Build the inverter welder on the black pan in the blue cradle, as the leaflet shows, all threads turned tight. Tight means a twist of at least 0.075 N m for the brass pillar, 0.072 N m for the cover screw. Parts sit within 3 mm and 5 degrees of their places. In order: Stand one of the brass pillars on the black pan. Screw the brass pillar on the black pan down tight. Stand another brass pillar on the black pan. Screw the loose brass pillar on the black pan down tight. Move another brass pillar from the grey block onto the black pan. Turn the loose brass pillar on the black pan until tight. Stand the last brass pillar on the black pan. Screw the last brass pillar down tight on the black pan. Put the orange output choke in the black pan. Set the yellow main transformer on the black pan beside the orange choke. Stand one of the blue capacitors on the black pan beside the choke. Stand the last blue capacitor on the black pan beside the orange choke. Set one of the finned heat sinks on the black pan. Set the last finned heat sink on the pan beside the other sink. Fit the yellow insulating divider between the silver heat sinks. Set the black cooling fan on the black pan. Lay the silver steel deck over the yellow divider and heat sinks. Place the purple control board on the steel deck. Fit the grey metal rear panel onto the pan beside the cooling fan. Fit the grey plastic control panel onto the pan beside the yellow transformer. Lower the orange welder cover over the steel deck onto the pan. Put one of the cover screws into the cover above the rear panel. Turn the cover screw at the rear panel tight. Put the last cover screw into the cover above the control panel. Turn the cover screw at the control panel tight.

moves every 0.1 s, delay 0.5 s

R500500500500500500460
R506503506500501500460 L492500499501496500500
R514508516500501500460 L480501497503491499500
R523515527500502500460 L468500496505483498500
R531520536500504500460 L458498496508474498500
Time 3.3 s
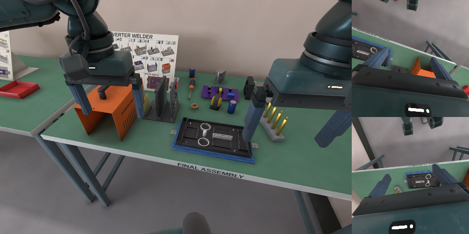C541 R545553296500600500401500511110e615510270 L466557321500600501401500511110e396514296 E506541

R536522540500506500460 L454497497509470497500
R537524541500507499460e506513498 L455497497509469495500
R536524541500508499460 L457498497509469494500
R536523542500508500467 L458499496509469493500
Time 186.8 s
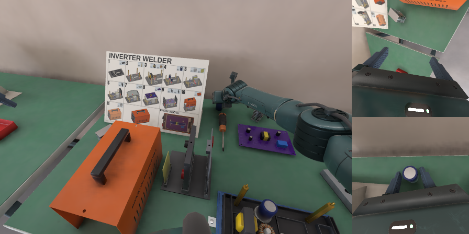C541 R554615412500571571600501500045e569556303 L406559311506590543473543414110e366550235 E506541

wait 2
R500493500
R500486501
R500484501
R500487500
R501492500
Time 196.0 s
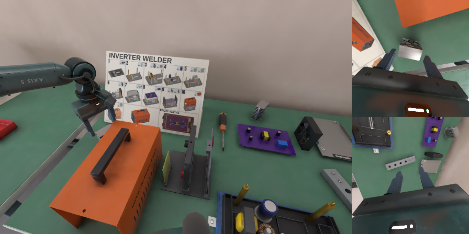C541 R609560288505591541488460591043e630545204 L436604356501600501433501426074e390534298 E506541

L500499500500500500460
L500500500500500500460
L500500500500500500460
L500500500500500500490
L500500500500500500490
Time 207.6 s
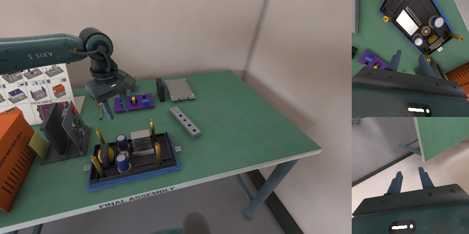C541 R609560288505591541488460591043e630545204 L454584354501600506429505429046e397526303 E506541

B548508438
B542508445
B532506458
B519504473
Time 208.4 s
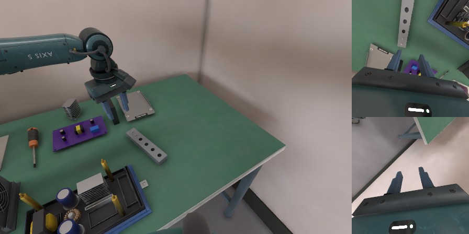C541 R609560288505591541488460591043e630545203 L454584354501600506429504429046e398526304 E506541

hold
hold
L499500500500499500500
L492499504501492500500
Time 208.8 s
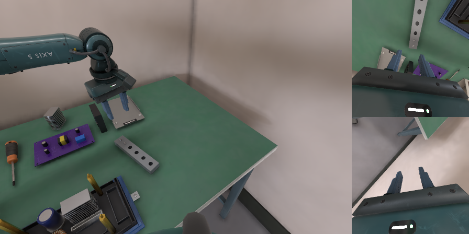C541 R609560288505591541488460591043e630545204 L454584354501600506429505429046e397526302 E506541

L484497508501483499500
L475497511502474498500
L469497514503468498500
L465498516503465497500
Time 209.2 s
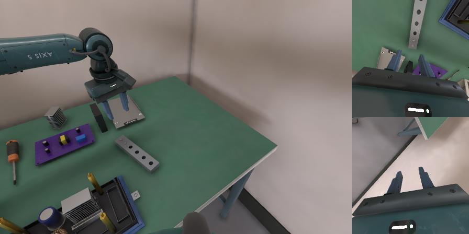C541 R609560288505591541488460591043e630545203 L454584354501600506430505429046e397526302 E506541

L464498516503464497500
L463500515503465497500
L463502515503465496500e490501490
L462503515504465495500e491501491
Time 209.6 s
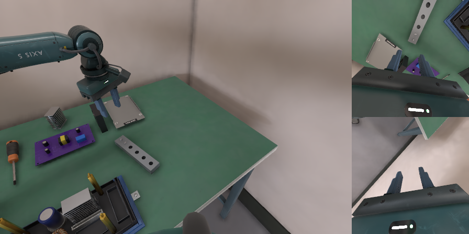C541 R609560288505591541488460591043e630545203 L444583359500600509459509409046e393527298 E506541

L461504514504465495500
L460505514503465495500
L458507514503465495500
L457508514503465495500
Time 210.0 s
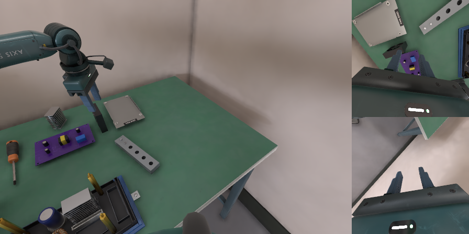C541 R609560288505591541488460591043e630545203 L428583366500599513513513402046e388528294 E506541

L456510513503465494500
L455511513504465493500
L454513513504466493500
L452515513504466493500
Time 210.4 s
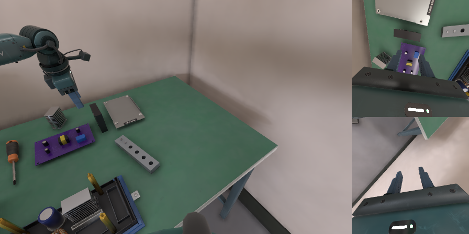C541 R609560288505591541488460591043e630545204 L410584372500598518562514423046e385530291 E506541

L454516512504468493500
L463514509503475494500
L474510507502484496500
L487505504501492499500
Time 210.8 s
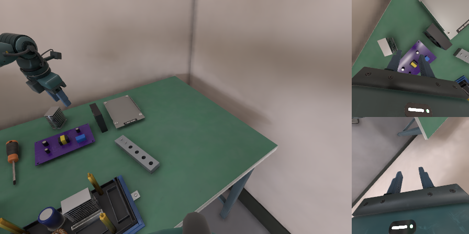C541 R609560288505591541488460591043e630545204 L390589378500597523594508467046e384533291 E506541

hold
L500500500
L500500500500500500500
hold
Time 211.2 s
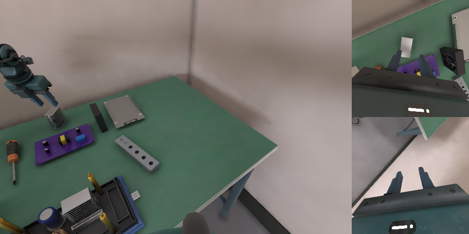C541 R609560288505591541488460591043e630545204 L374596382500596526600499505046e386538294 E506541

L501502500
L500508500
L499516501
L499521503501501499500
L500521504
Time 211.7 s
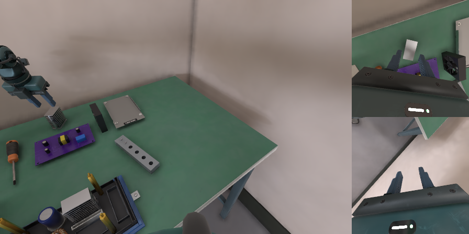C541 R609560288505591541488460591043e630545204 L373596383499596527600499507046e387538294 E506541

L500518504500500500500
L500513503
L500507502
L500502501
